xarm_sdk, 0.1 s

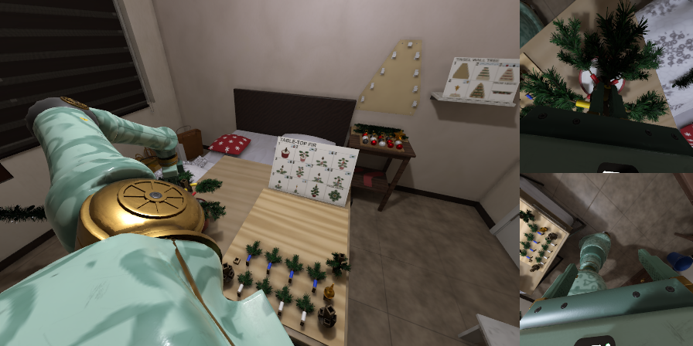R 338 -235 544, 0 0 -100, 0 -100 0, 110. L 90 740 238, -5 3 -100, 14 99 2, 10. Base. Head 59 36. Camera 77 75 730, 42 69 -59, 85 -52 0
right.set_servo_cartesian([337.7, -235.3, 543.6, -180.0, 0.2, 0.1])
right.set_gripper_position(850)
left.set_servo_cartesian([89.8, 739.8, 237.5, 178.8, -3.2, 172.3])
left.set_gripper_position(81)
base.move(0.0, 0.0, 0.0)
head.move(58.7, 36.1)

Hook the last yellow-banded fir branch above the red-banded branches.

right.set_servo_cartesian([337.5, -235.4, 543.7, -180.0, 0.2, 0.1])
left.set_servo_cartesian([90.1, 740.1, 235.2, 178.7, -3.1, 172.3])
left.set_gripper_position(0)
